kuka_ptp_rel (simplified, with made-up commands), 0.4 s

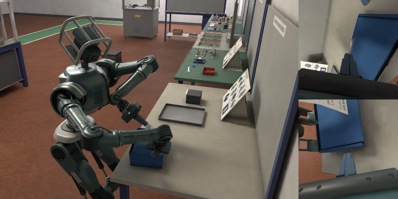R joints 82 44 -87 79 115 -89 -66, 475 -191 111, -32 39 -86, 94 22 -25, 0. L joints 110 -5 -107 119 61 -99 45, 384 -42 185, 76 12 -64, -63 -12 -77, 0. Torso joints 370. Base. Camera 748 -1228 903, -25 87 -42, 96 28 1

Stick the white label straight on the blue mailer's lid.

R: PTP_REL {A1 -0.02, A2 0.06, A3 0.02, A4 -0.01, A5 0.03, A6 -0.01, A7 -0.08}
L: PTP_REL {A1 -2.55, A2 -2.22, A3 -2.58, A4 -1.53, A5 -2.29, A6 0.35, A7 1.79}
